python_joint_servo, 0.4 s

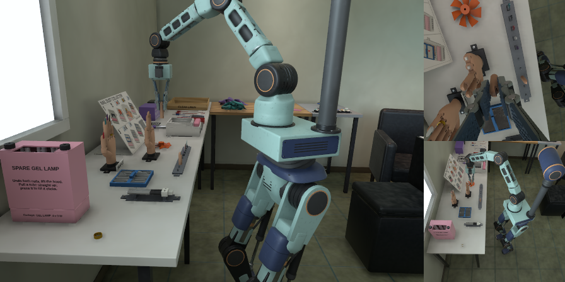R joints 69 37 17 82 -11 63 -120, 333 -475 1036, 0 1 -100, -94 34 0, 15. Torso joints 408. Base. Camera 544 894 1255, -30 -91 -27, -95 31 1
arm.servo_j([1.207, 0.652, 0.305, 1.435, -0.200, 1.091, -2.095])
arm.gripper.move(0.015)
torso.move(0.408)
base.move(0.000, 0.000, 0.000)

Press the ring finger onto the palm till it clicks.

arm.servo_j([1.134, 0.818, 0.292, 1.100, -0.220, 1.252, -2.089])
arm.gripper.move(0.000)
